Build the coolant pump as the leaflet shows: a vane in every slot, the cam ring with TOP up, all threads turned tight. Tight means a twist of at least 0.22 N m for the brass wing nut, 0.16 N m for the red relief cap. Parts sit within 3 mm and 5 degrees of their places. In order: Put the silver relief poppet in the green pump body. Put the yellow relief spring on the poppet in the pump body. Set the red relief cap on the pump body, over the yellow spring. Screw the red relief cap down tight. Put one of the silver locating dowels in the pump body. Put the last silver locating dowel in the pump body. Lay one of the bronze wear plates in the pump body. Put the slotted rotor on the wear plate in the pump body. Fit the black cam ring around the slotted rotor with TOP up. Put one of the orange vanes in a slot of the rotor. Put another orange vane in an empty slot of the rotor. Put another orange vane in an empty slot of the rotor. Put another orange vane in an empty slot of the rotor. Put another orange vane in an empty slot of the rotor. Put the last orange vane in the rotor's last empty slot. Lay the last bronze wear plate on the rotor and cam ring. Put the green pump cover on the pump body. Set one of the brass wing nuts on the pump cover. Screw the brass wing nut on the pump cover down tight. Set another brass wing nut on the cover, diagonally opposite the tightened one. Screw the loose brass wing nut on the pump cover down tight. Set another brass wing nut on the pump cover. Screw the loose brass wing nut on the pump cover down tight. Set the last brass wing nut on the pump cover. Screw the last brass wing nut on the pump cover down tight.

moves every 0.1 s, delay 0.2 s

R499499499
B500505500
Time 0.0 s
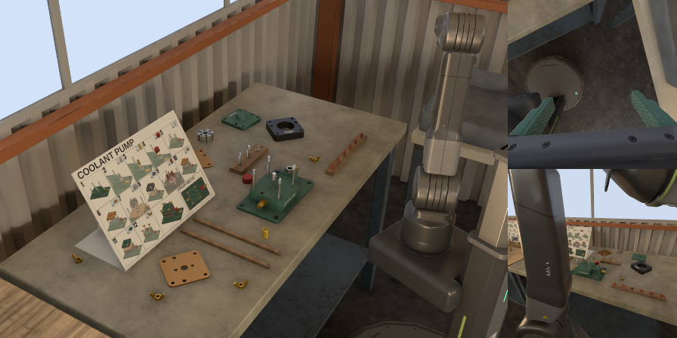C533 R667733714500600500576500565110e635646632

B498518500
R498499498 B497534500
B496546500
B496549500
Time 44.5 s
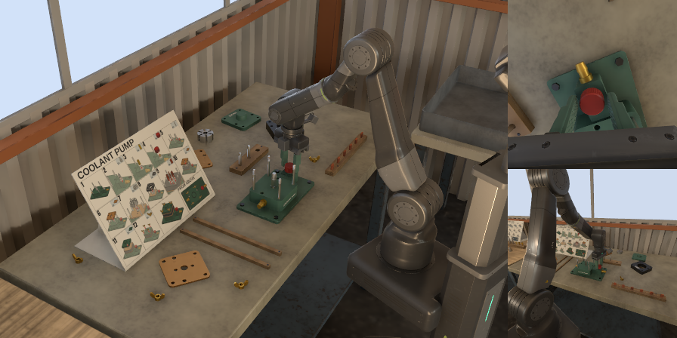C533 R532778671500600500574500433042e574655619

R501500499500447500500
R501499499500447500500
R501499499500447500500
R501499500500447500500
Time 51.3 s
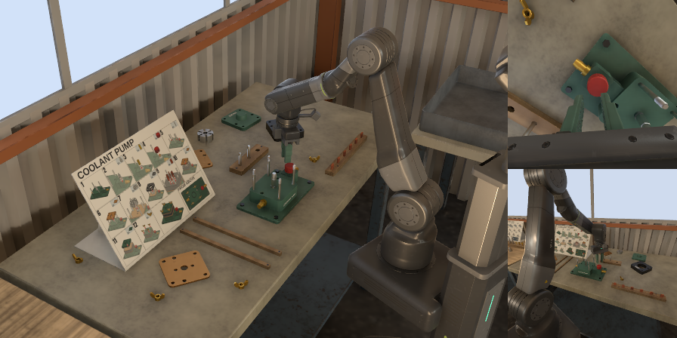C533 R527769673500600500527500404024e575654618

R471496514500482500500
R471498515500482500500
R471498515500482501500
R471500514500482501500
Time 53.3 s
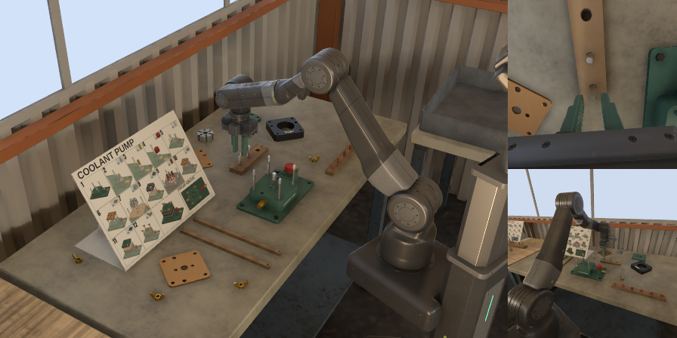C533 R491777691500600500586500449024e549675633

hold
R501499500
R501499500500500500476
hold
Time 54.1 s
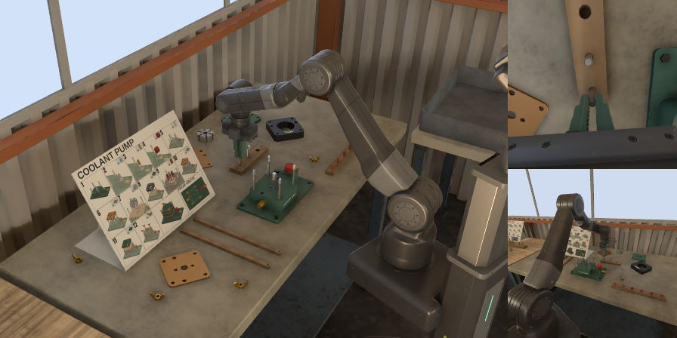C533 R491780690500600500586500448008e548676633

R501498500
R501489500
R502478498500499500500
R507469492500495500500
R512464485500490500500
R514459479500486500500
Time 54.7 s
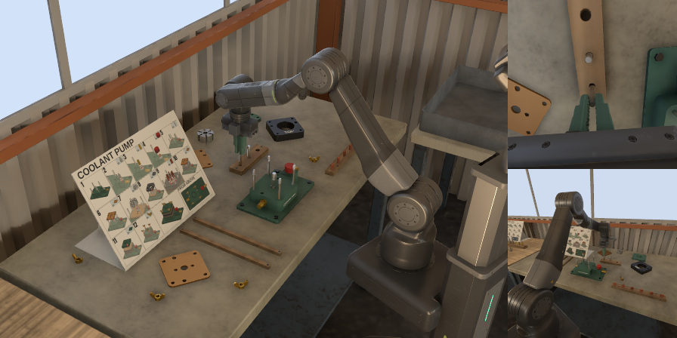C533 R492774690500600500586500450008e550674632

R515457475500483500500
R515456472500483500500
R515457470499483499500
R514459467499483499500
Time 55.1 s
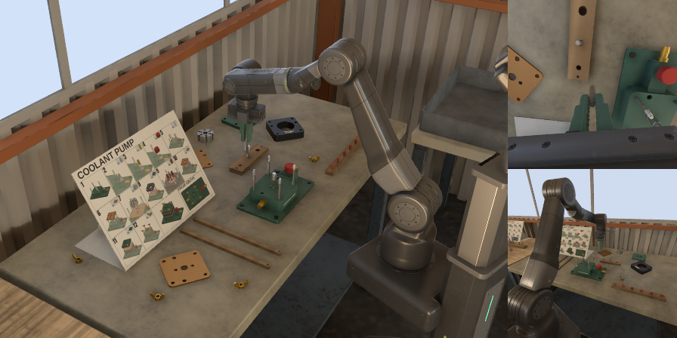C533 R498757681500600500595500470008e559664624

R513462464500483500500
R513466459500483500500
R513473456500483500500
R512491455499483500500
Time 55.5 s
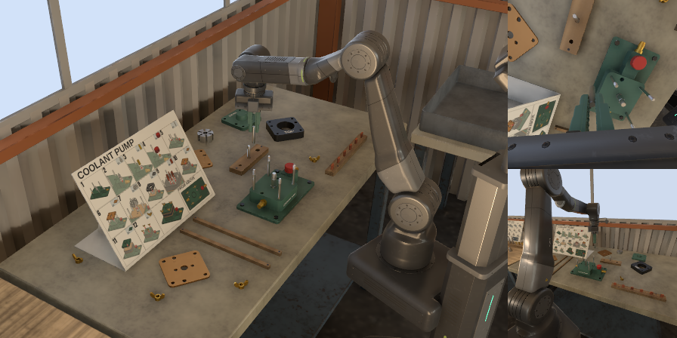C533 R503740666500600501600500494008e571654613

R511509455499483500500
R508528463499483500500
R506541473500483500500
R504549483500483500500
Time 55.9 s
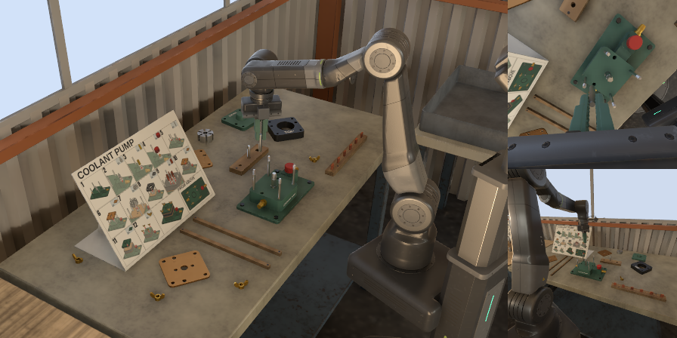C533 R508739647500600500598500520008e582649603

R503548488500484500500
R503539493500487500500
R502527496500491500500
R501513498500495500500
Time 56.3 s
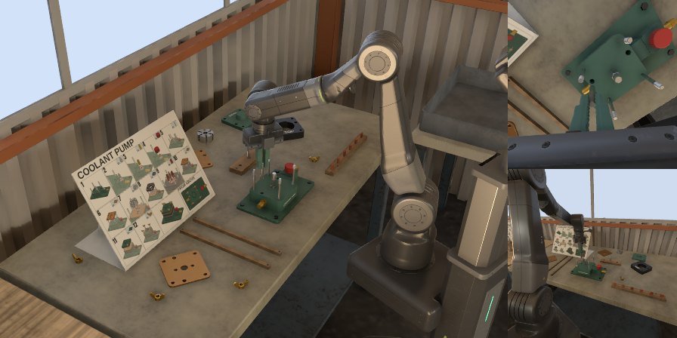C533 R509759640500600500590500543008e578650602

R501504499
hold
hold
hold
hold
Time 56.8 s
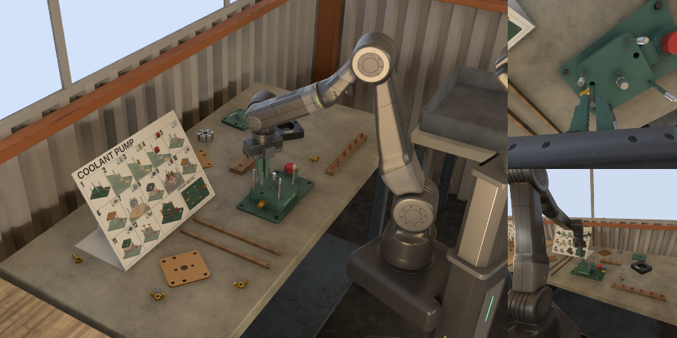C533 R509765640501600500587499549008e574651602

R502499501
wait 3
R501506499500500501500
R501513498500500502500
R501514499
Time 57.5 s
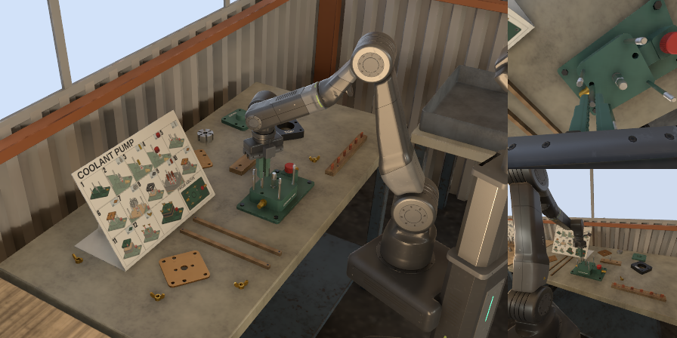C533 R510765640501600500587499549008e574651603

R501510500
R501509500
R501508500
hold
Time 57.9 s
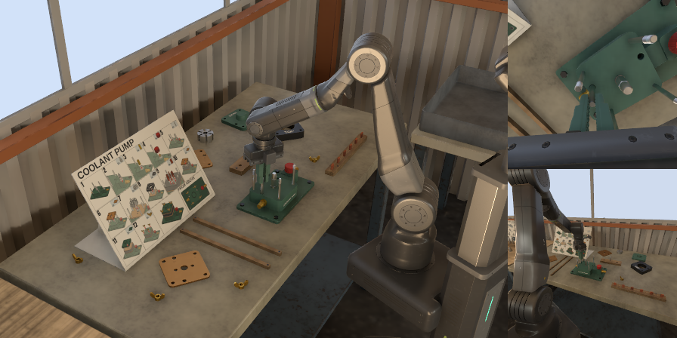C533 R510770640499600500587501549008e572652603

R501501500
hold
hold
R501500500500500500512
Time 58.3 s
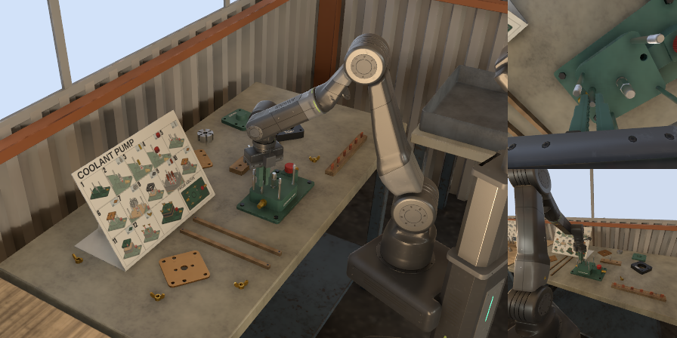C533 R510772640499600500587501549008e571653604

hold
hold
hold
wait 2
R501497499
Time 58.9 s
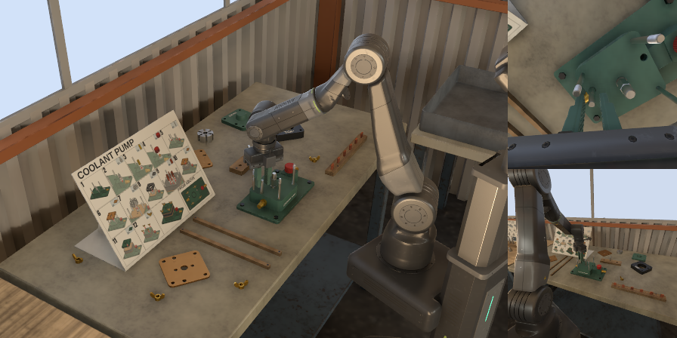C533 R510772640499600500587501549020e570653604

R501488500
R500476502
R500465508500498500500
R499458515500496500504
R497459525500495500500
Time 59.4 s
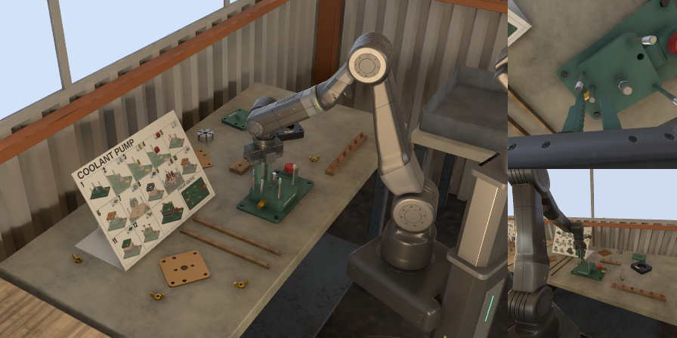C533 R509767640499600500587501549020e573652603

R495465534500495500500
R494476543500496499500
R493486548500496499500
R492496550500495500500
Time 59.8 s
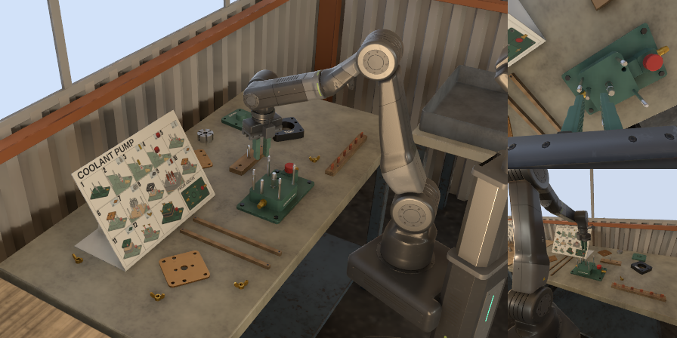C533 R508751650499600500584501554024e578650605

R493503551500495500500
R493510550500495500500
R493516548501495500500
R494521546501496500500
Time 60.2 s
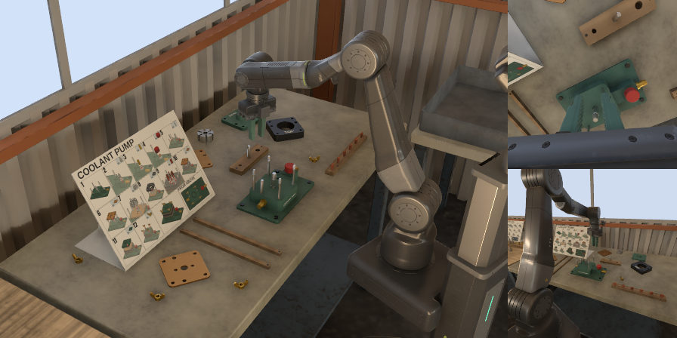C533 R504748671500600499580501560024e570656615

R494525543501496500500
R495530539501496500500
R495532534501495500500
R497529524
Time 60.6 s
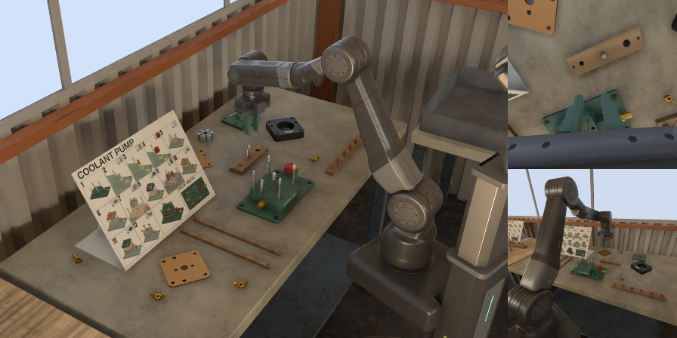C533 R501757691500600499576500565024e560665628

R499522514500498500500
R500511505
R500503501
hold
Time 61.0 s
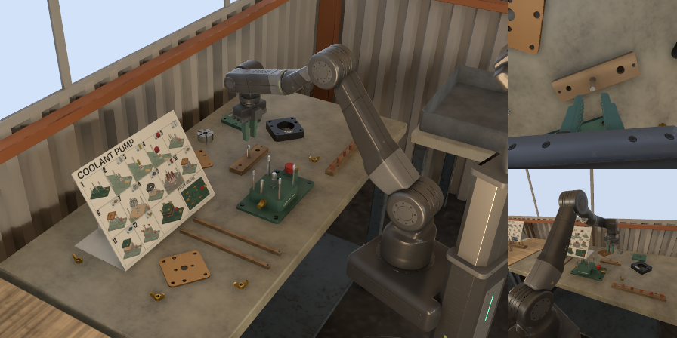C533 R499769702501600499572500569024e554674637

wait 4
R500499499
hold
hold
hold
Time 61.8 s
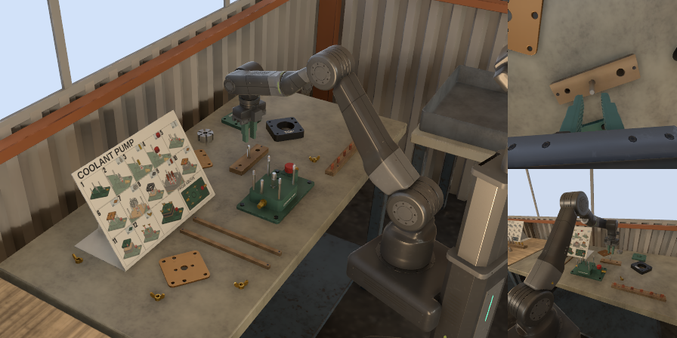C533 R499770702501600500572500569024e554674638

R501507499
R501514499
R501517499
R501516499
R502514499
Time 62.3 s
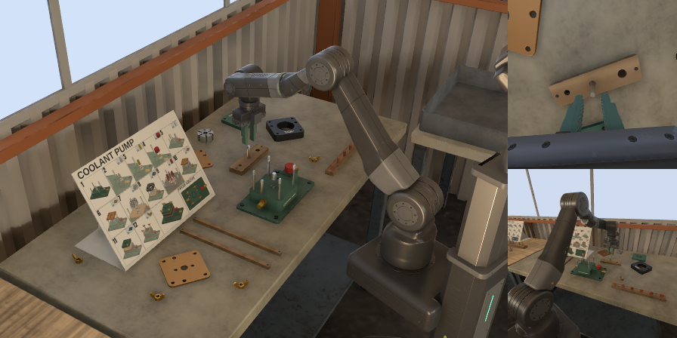C533 R499773702501600500572500569024e553675638

R501511499
R501506500
hold
hold
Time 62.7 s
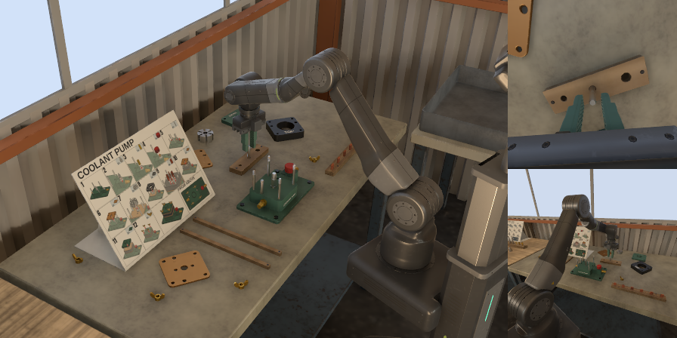C533 R499780702500600500572500569024e551677640

R501499499500499500476
hold
hold
hold
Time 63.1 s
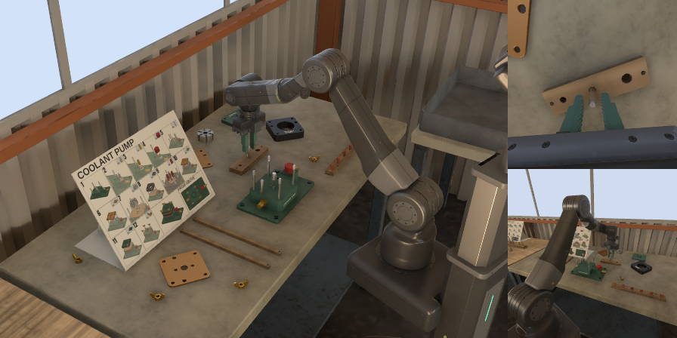C533 R499780702501600500572500570024e551678640

hold
hold
R501497500
R501489500
R502479498
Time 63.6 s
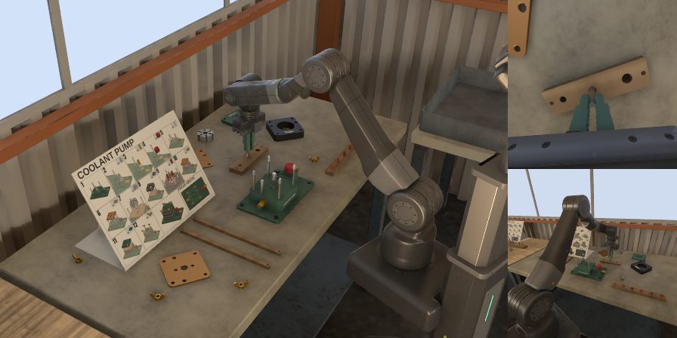C533 R499780702501600500572500570009e551678640

R510474489501498501500
R519474479501496501500
R526473470500495500500
R527473465499494499500
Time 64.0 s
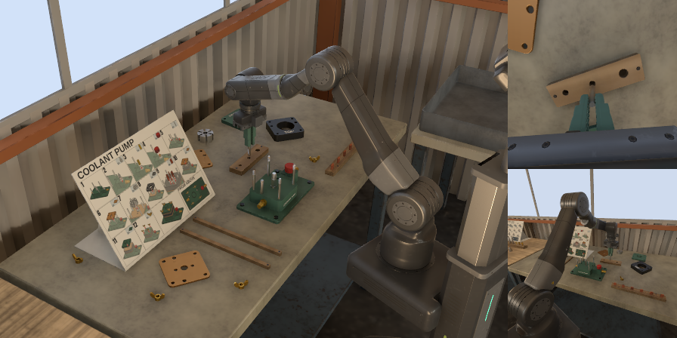C533 R500773701500600500571500571009e554673637

R527473462499493499500
R527474460500493500500
R525477457500493500500
R521484455499493500500
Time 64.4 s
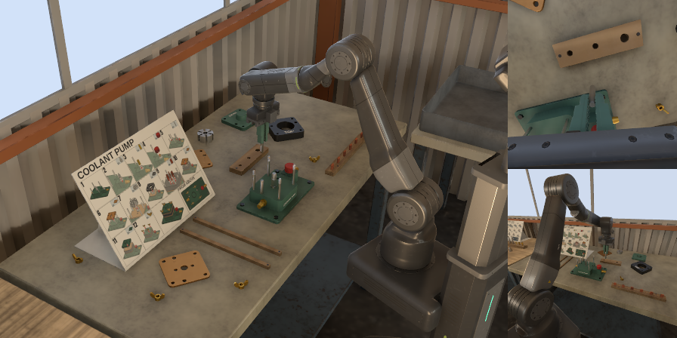C533 R511762687500600500564500577009e566661625

R515499456499493499500
R511514459500494499500
R507522471500495500500
R504521485
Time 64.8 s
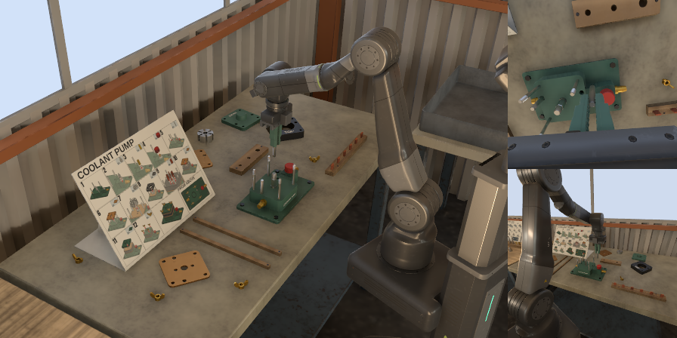C533 R520756668500600500556500583009e578652613

R502513495499498500500
hold
hold
hold
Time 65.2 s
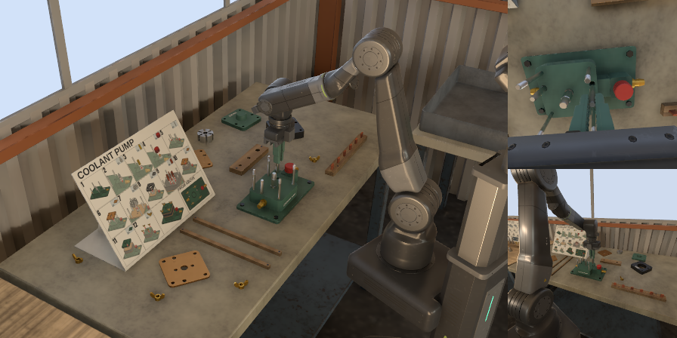C533 R522765660500600500552500586009e578651610

R501507500
R501514500500500501500
R501514500
R501510500
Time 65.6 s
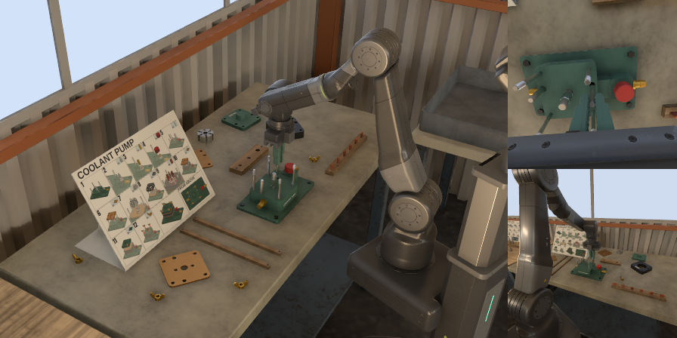C533 R522767660500600500551500586009e577652611

R501508499
R501508500
hold
hold
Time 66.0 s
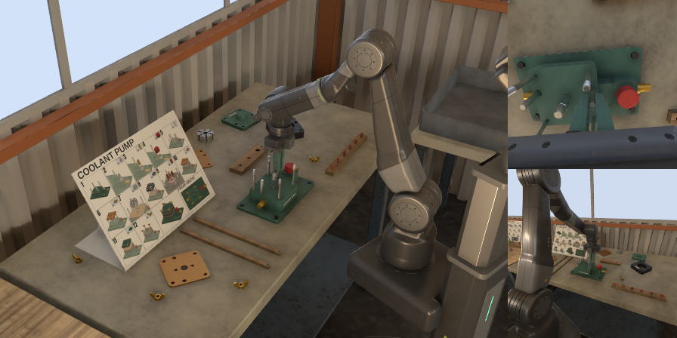C533 R522771660500600500551501586009e574653612

hold
R501500499501500501512
hold
R501500500500500500500
hold
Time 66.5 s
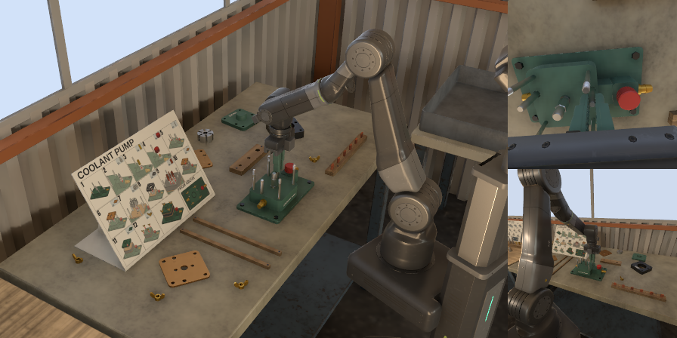C533 R522772660499600500551500586009e574653612

hold
hold
R501497499
R500488500500501500500
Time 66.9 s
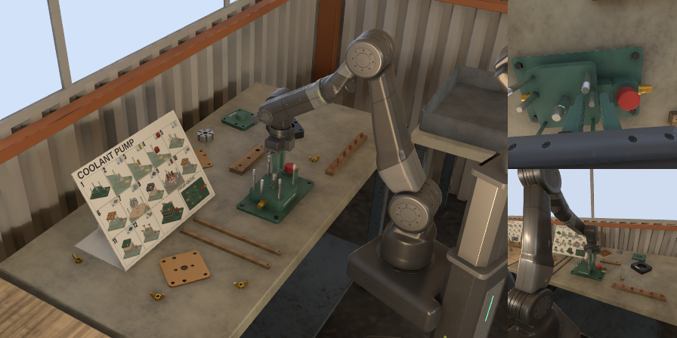C533 R522773660499600500551500586021e574653613

R499479501500504499500
R497473502499509498500
R494472504498514497535
R490474507497517496500
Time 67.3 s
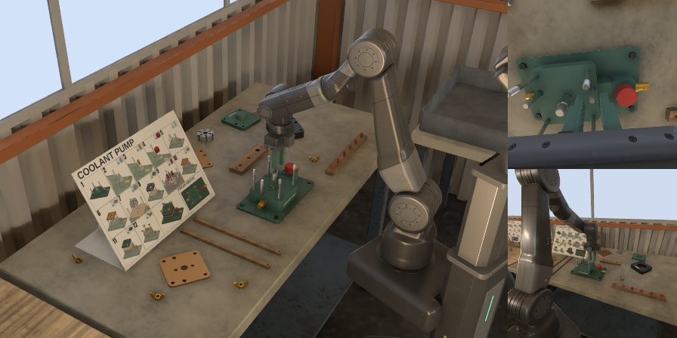C533 R522768661500600500553500585021e576652611

R487476510497518496500
R484479512497518496500
R481482513496518496500
R479487515496518497500
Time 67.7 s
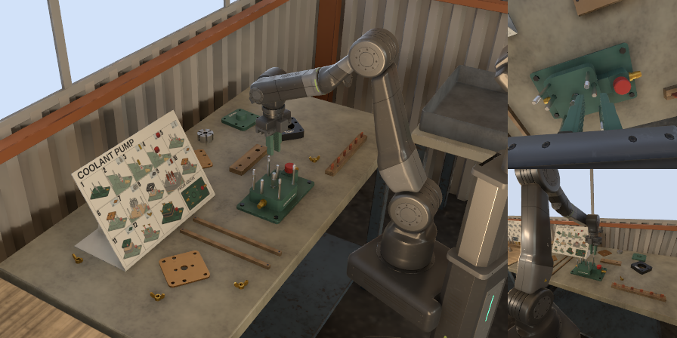C533 R518757663504600496572500570031e575653612

R478490516496518497500
R477493516496518497500
R476496515496518498500
R476498515495518499500
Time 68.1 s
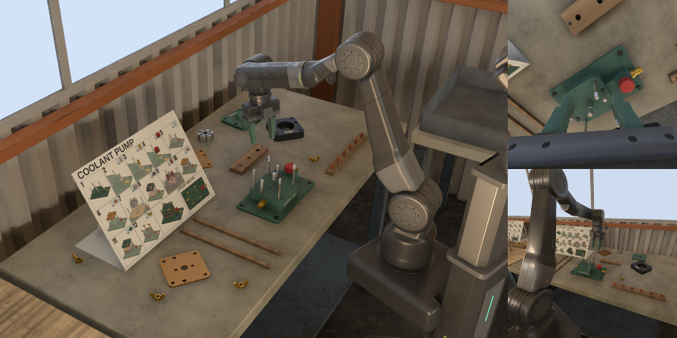C533 R508751670508599489588499548056e567658618

R476499516495518499500
R476502517495518498500
R475503516495518499500
R475504516495518500500
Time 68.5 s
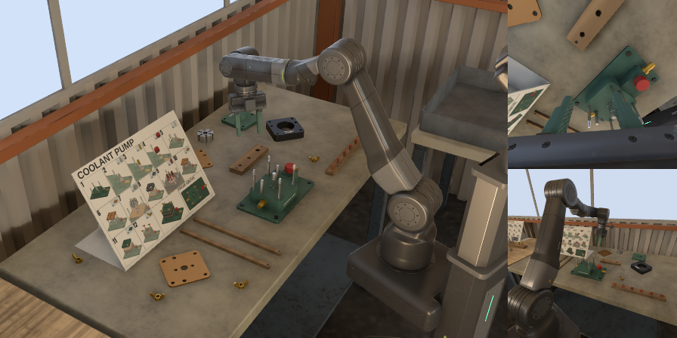C533 R497750677507598480597498523056e558666627

R476505516496518500500
R476507515495518500500
R475508515495518500500
R476510516495518501500
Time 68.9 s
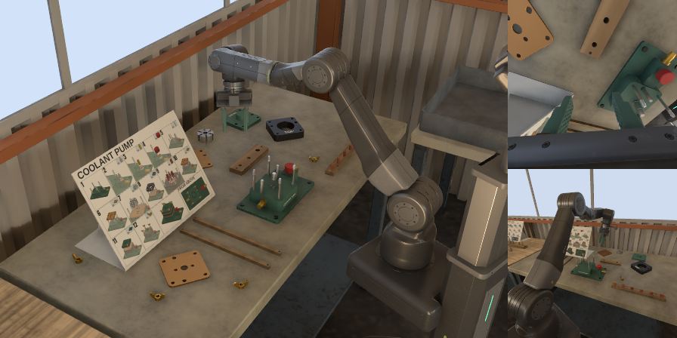C533 R486752684502596472600497496056e550676635

R476510516495518502500
R476511515496518502500
R476512515496518502500
R477513515495518502500
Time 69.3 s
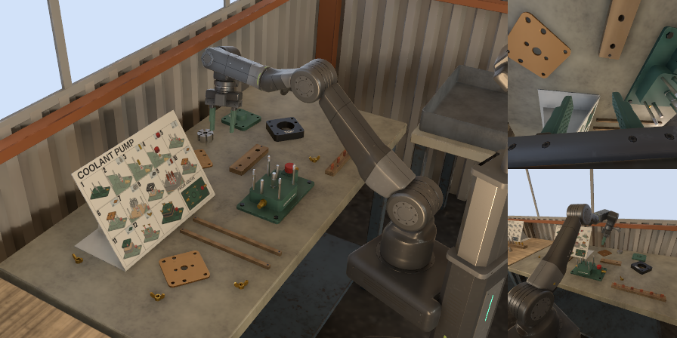C533 R475756691493593465595496470056e543688644

R478514515495518503500
R478515515496518503500
R478516514496518503500
R478517514496518503500
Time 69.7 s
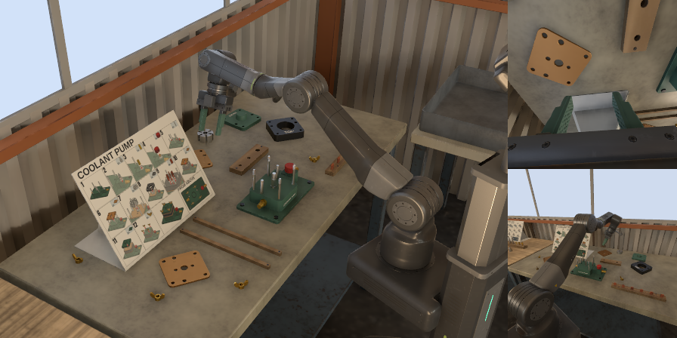C533 R465762697481591462584495446056e539700650

R479519514497518504500
R481520514497518504500
R483521512497518504500
R484523511497518505500
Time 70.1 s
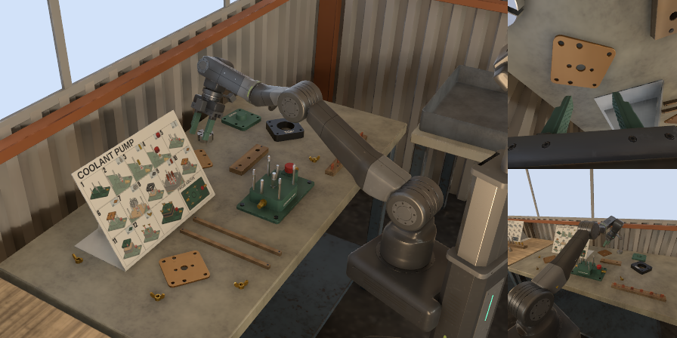C533 R455769703468587464567494426056e536709654

R486523509497517505500
R491519508498514504500
R494514505499510503500
R498507502500506501500
